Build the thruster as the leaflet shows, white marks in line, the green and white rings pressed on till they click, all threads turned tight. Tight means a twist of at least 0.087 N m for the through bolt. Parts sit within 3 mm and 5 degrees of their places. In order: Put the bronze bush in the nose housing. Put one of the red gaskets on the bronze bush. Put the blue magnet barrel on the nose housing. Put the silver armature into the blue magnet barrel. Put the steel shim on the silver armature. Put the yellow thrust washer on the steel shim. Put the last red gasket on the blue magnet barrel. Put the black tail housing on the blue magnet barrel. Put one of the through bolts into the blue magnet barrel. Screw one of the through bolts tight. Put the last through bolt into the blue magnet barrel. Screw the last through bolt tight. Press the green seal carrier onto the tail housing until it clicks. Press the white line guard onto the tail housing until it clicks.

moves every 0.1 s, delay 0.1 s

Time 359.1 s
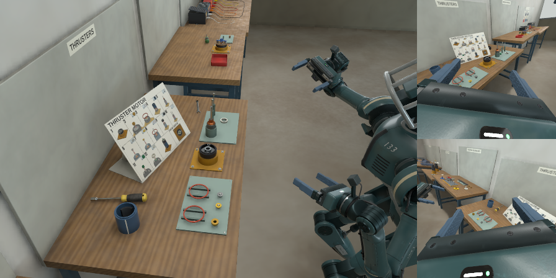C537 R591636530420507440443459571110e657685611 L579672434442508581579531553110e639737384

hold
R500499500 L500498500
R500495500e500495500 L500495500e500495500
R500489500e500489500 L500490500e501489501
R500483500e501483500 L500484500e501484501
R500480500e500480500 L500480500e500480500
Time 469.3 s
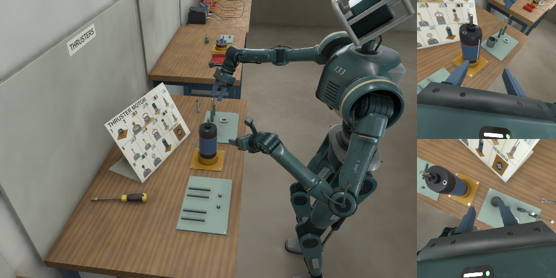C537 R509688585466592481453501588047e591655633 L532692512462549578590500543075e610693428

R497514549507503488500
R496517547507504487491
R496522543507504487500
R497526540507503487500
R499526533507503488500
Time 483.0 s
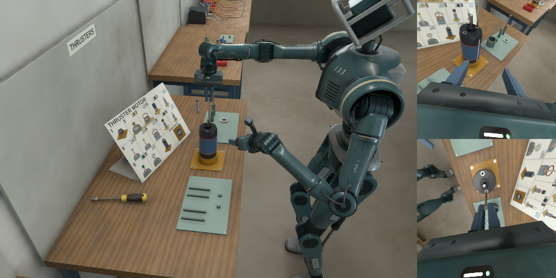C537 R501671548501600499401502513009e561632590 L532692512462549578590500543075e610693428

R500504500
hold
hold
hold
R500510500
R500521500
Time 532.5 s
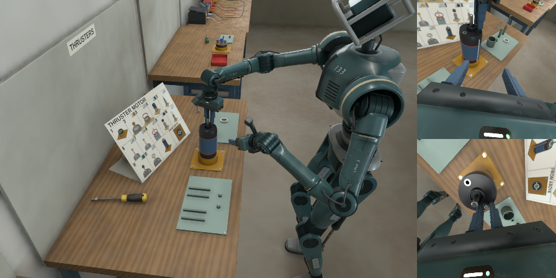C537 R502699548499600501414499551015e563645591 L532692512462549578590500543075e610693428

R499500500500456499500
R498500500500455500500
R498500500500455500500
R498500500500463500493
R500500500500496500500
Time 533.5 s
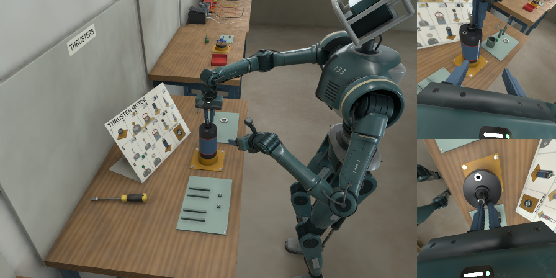C537 R502699548500600501403499525010e563643591 L532692512462549578590500543075e610693428

R500500499500509500505
R499500500500471500500
R498500501500451500500
R498500501500446500500
R498500500500447500500
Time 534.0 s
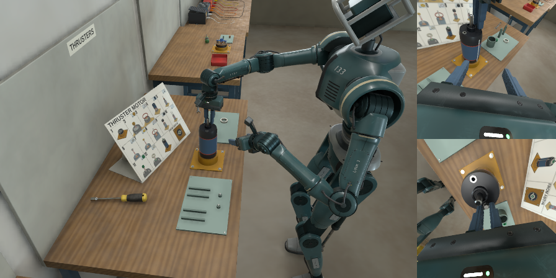C537 R502699548500600501403500522014e563644591 L532692512462549578590500543075e610693428

R498500500500454500493
R500500500500491500500
R502500500500530500500
R503500500500550500500
R503500500500554500496
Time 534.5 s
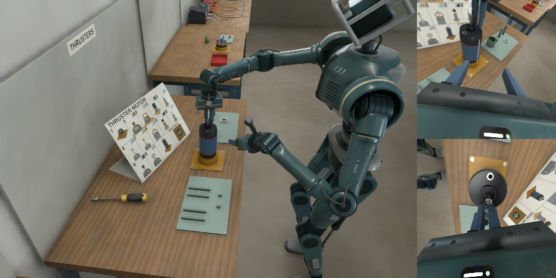C537 R501699548499600501401500486010e563643591 L532692512462549578590500543075e610693428

R503500500500554500500
R502500499500546500510
R501500499500510500505
R499500500500470500500
R498500501500450500500
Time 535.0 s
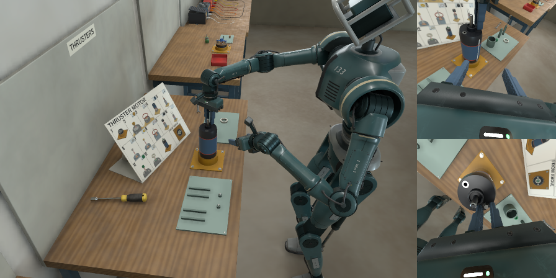C537 R502699547500600501417499556014e563644591 L532692512462549578590500543075e610693428

R498500501500447499500
R498499500500447499500
R498499499500450500500
R499500500500468500500e500503498
hold
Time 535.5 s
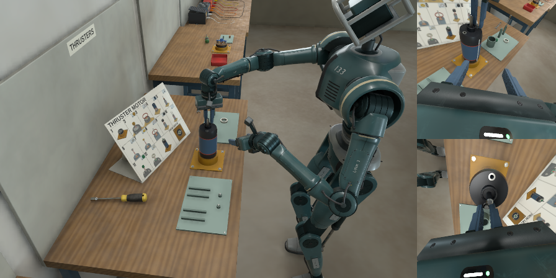C537 R501699548500600501406500466014e563642591 L532692512462549578590500543075e610693428

hold
R500500500500500500500
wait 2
R500500500500502500500
R500500500500503500493
hold
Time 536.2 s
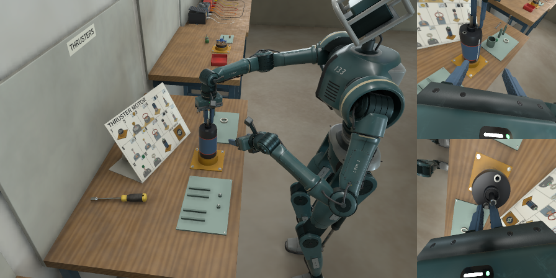C537 R501699548500600501409500458014e563643590 L532692512462549578590500543075e610693428

hold
hold
R501500501500502500500
R501500501500514500497
R502500501500528500504
R502501501500535500500
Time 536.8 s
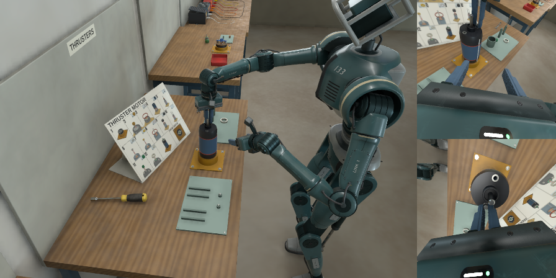C537 R501699547500600501406500466009e563643590 L532692512462549578590500543075e610693428

R502501501500534500500
R502501501500522500500
R501501500500508500504
hold
hold
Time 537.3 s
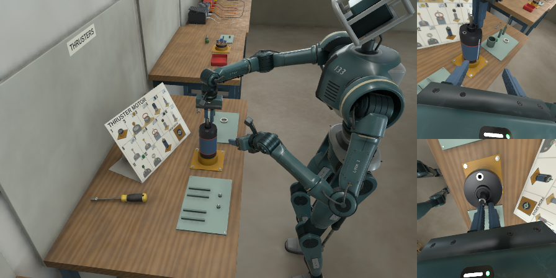C537 R502699548499600501400499510010e563644591 L532692512462549578590500543075e610693428

hold
hold
R501501500500500499510
R501501500500500499505
hold
hold
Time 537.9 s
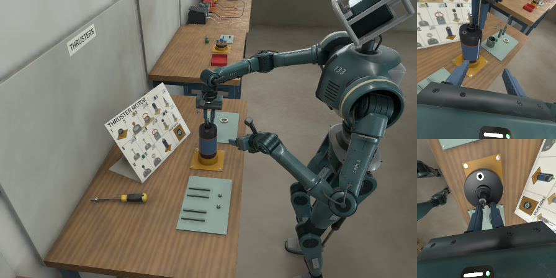C537 R502699548500600501400500510015e563644591 L532692512462549578590500543075e610693428

hold
hold
R500487500
R500475501
R499466505500503500500
R499463512500507500500
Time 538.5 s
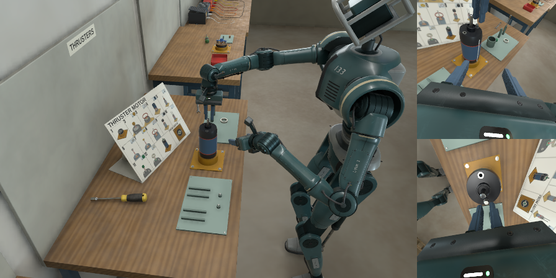C537 R502692548500600501401500510015e563641591 L532692512462549578590500543075e610693428

R499465525500513500500
R499471538500516500503
R499479548500517500500
R500487550500517500500
R501494552500516500500
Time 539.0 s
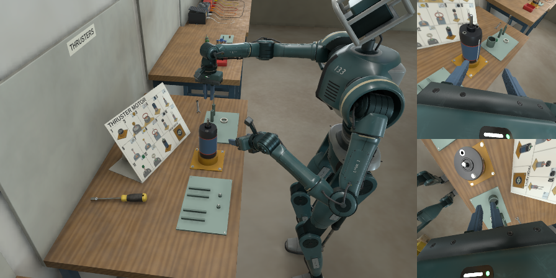C537 R501677566500600501407499536018e564634602 L532692512462549578590500543075e610693428

R501499553500515500503
R502504553500515500500
R502508552500515500500
R502512552500514500500
R503515551500514500504
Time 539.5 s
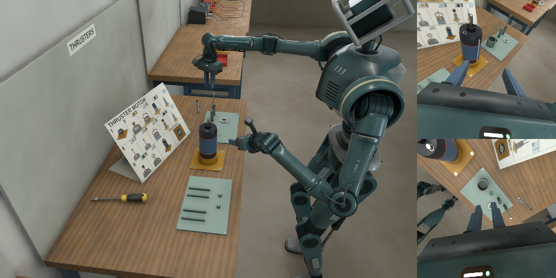C537 R502678594500600501421499561021e571634618 L532692512462549578590500543075e610693428

R504518550500514500500
R504521548500514500500
R504526546500515500500
R505529543500516500500
R506533539501516500500
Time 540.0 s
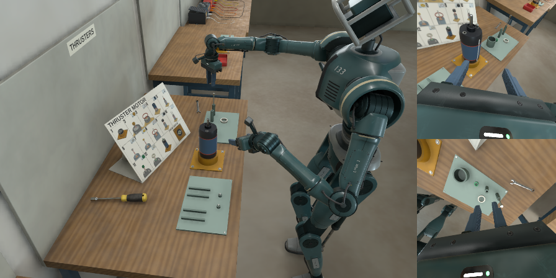C537 R504689620500600500440500580025e578638627 L532692512462549578590500543075e610693428

R505535534501516501500
R504532525500514501500
R504525517500511500500
R503514508500506500500
R501505502
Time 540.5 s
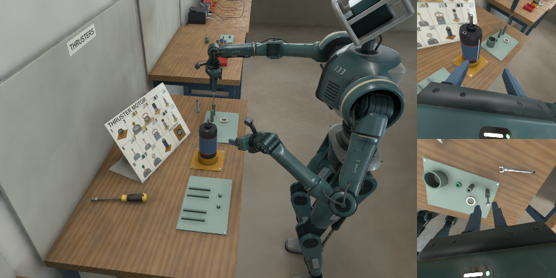C537 R507705635500600501461499592025e582644629 L532692512462549578590500543075e610693428

hold
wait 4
R500507501
R499514501500499499500
R500517500
R499513499
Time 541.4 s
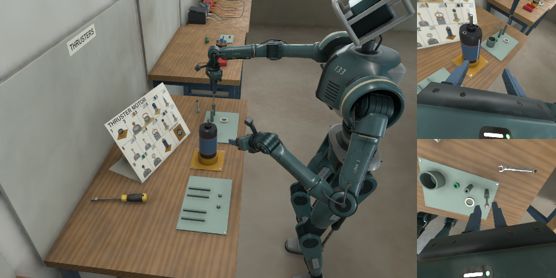C537 R507709635500600501461499592025e581645628 L532692512462549578590500543075e610693428

R500507501
hold
R500500500
R500500499500500500475
hold
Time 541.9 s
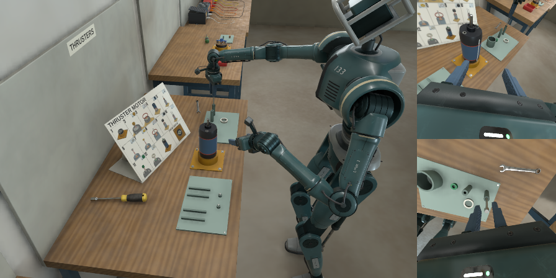C537 R507712635500600501461499592025e581647627 L532692512462549578590500543075e610693428

hold
hold
hold
hold
R500488501
R500475501
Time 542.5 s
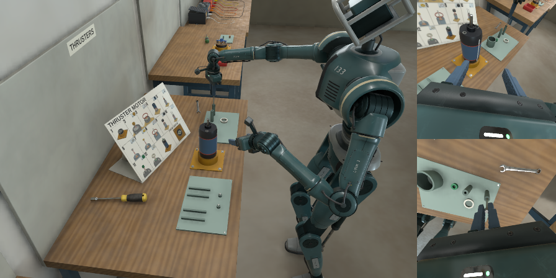C537 R507712635500600501461499592009e581647627 L532692512462549578590500543075e610693428

R500466500
R501463499
R501463495500496499500
R503465489500492499500
R506468475500487500500
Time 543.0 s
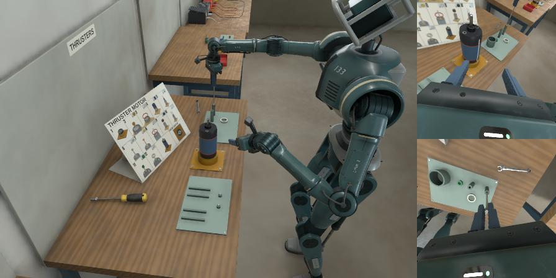C537 R507695634501600501459499591009e582640630 L532692512462549578590500543075e610693428

R508469463500483500500
R509474456500483499500
R509478451500485499500
R510481449500486499500
R509483449500487500500
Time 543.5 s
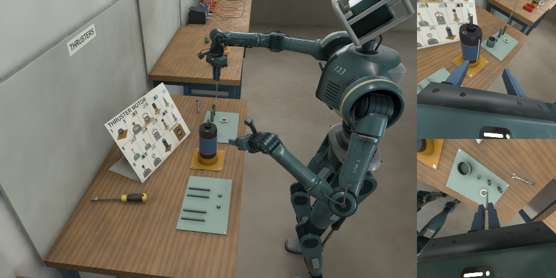C537 R511680615501600502436499577009e583636632 L532692512462549578590500543075e610693428

R508485448499487500500
R507486447499488499500
R506486446500488499500e485486483
R506487446500488500500e485482482
R505488447500488500500e484485478
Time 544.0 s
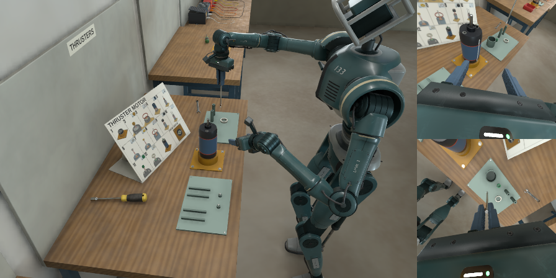C537 R515672586501600501419500559009e576633625 L532692512462549578590500543075e610693428

R503489446499488500500e482484474
R501490446499488500500e482485469
R499490445500488500500e482488464
R497490446500487500500
R494490446499486500500
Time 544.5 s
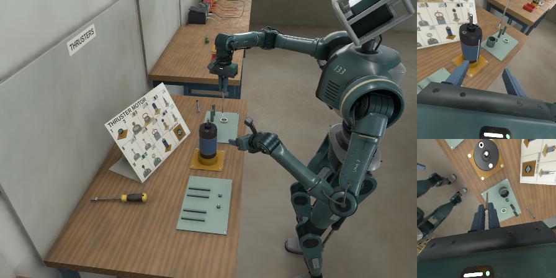C537 R516666557501600501408500540009e567625610 L532692512462549578590500543075e610693428

R489491448499486500500
R484493452500486500500
R478497466500489500500
R472501483500493500500
R471504497499497501500
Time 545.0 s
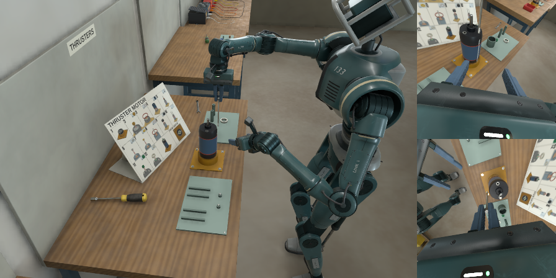C537 R510662532502600501401501516009e561620584 L532692512462549578590500543075e610693428

R475505503
R485503503
R494501502
hold
hold
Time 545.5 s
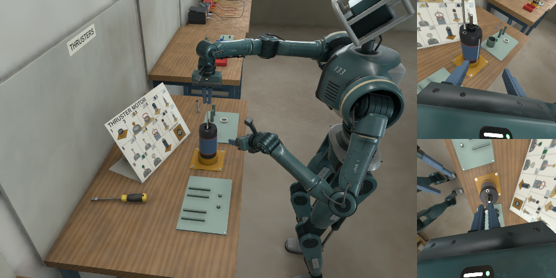C537 R499663531501600501401501513009e561619572 L532692512462549578590500543075e610693428

hold
hold
hold
R499503500
R499506500499500499500
R499506500
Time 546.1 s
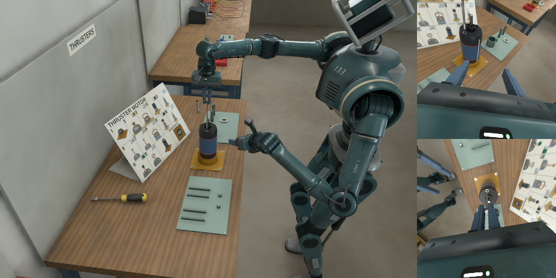C537 R499664531501600501401501513009e561619572 L532692512462549578590500543075e610693428

hold
hold
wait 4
R500500499
R500501499
R500503499
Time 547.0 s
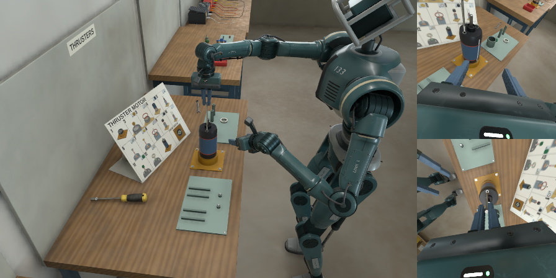C537 R499665531502600500401502513009e561620572 L532692512462549578590500543075e610693428

R500504500
R500505500
R500505500
hold
hold
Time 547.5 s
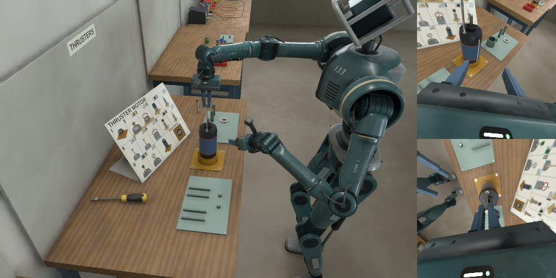C537 R499668531502600500401502513009e561621572 L532692512462549578590500543075e610693428

R500500500
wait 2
R500502500
R499504500
R499506500
R500507500
R500507500
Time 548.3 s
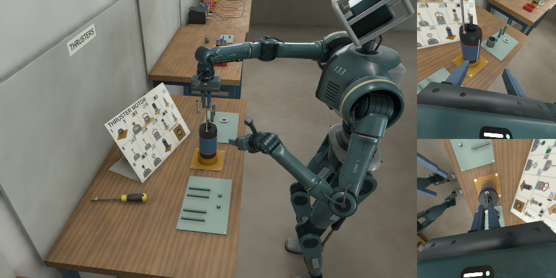C537 R499669531502600500401502513009e561622572 L532692512462549578590500543075e610693428

R500507500
R500505500
hold
hold
hold
R500510500
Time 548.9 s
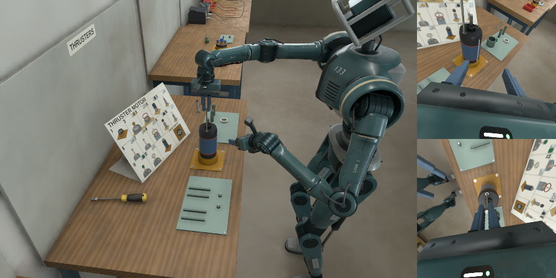C537 R499672531502600500401502513009e561624572 L532692512462549578590500543075e610693428

R500520500
R500527500
R499528500
R499530500
R500529500
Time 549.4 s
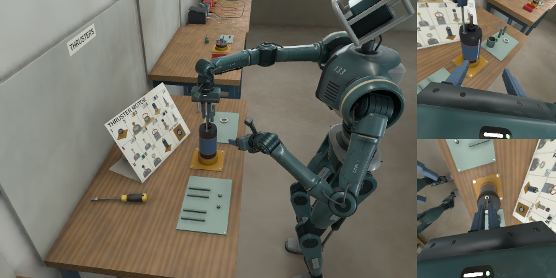C537 R499683531502600500401502513009e560629573 L532692512462549578590500543075e610693428

R500526500
R500523501
R500518500
R499513500
R499507500
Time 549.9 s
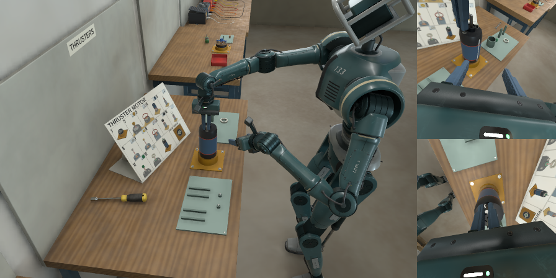C537 R499696531502600500401502513009e561636572 L532692512462549578590500543075e610693428

hold
hold
hold
R498500501500500501510
R498500501500500501506
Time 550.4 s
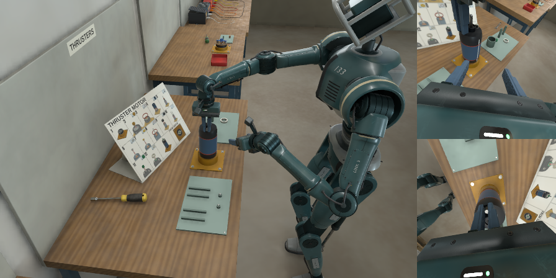C537 R499698531502600500401502513009e561637572 L532692512462549578590500543075e610693428

hold
hold
hold
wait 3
R500501500
R501502500501501501493
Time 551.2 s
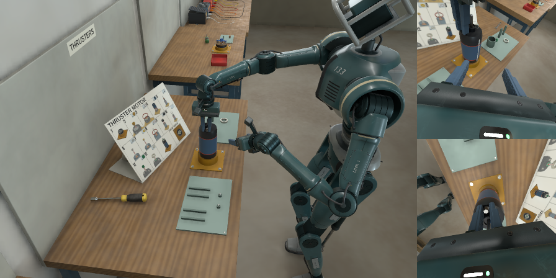C537 R499698531501600500401501513015e561637572 L532692512462549578590500543075e610693428

hold
hold
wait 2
R499501501500500500497
R499502501500504500500
R498502501500522500500
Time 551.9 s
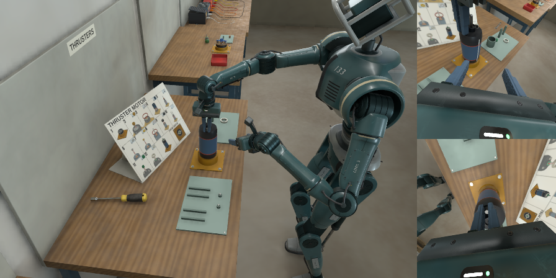C537 R499698531501600501401500514009e561637573 L532692512462549578590500543075e610693428

R498502502500542500500
R497502502500551500500
R498502502500550500500
R498502502500532500500
hold
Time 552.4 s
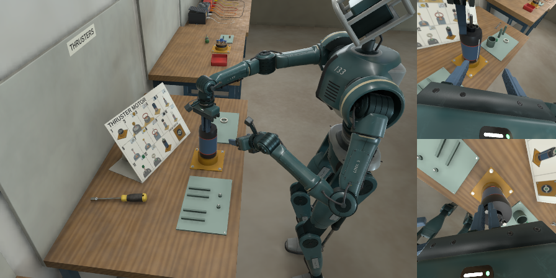C537 R499698531500600500431500573009e561637572 L532692512462549578590500543075e610693428

hold
hold
R499499501
R500497501
hold
hold
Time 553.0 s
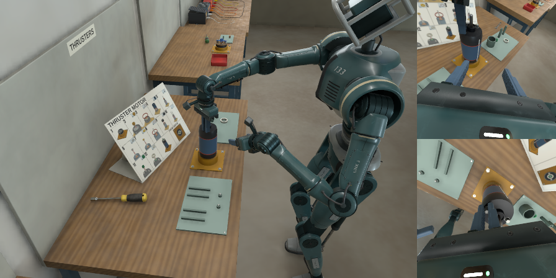C537 R499698531500600500440500580009e561637573 L532692512462549578590500543075e610693428

hold
R499499501501500500506
R500501501501497500500
R501501500500481500500
R501502498499464500500
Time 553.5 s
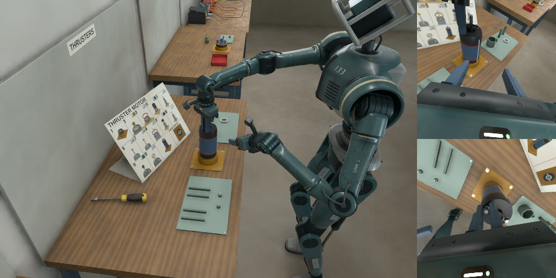C537 R499698532500600501436500577015e561637572 L532692512462549578590500543075e610693428

R501501498500456500500
R502500499500454500500
R502500500500453500500
R502500500500453500500
R502500500500453500500
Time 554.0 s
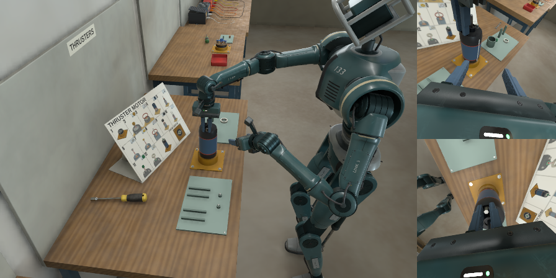C537 R499698531500600501400500505015e561637573 L532692512462549578590500543075e610693428

R502500500499461500493
R500500500500495500500
R499501500500532500500
R498501499500550500497
R497501500500553500500
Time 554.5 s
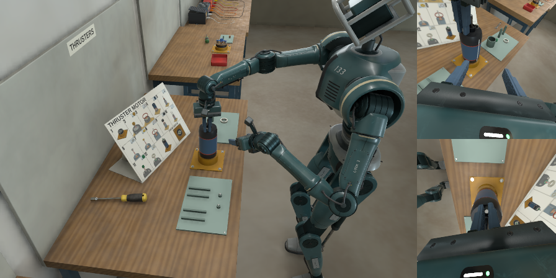C537 R500698531500600500400500496009e561637574 L532692512462549578590500543075e610693428

R497501500500553500497
R497501500500547500506
R498501500500510500500
R499501499500471500500
R502500499500451500500
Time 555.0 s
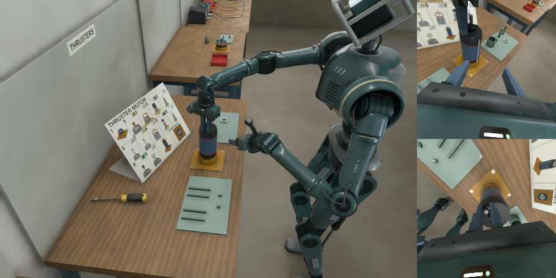C537 R499699532501600501413500548015e561637573 L532692512462549578590500543075e610693428

R503499499499448500500
R502499500499447500500
R501500501500454501492
R500500500500491500500
R499500500500530500500
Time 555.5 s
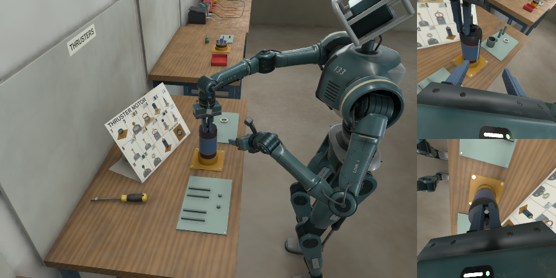C537 R500698531500600500406500466010e561636574 L532692512462549578590500543075e610693428

R497500500500549500500
R497500500500554500500
R497501501501554500497
R497501501501546500506
R499500500500510500500
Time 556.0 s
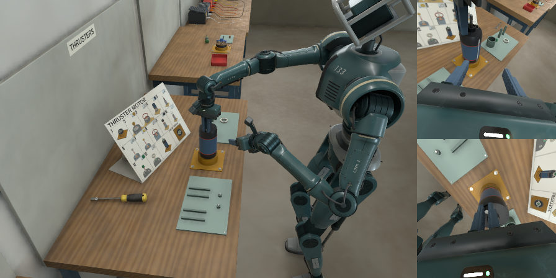C537 R499698531501600501414500551009e561637573 L532692512462549578590500543075e610693428

R500500499499471500500
R502500500500451500500
R502500500500447501500
R502500500500447500500
R502500501500454500492
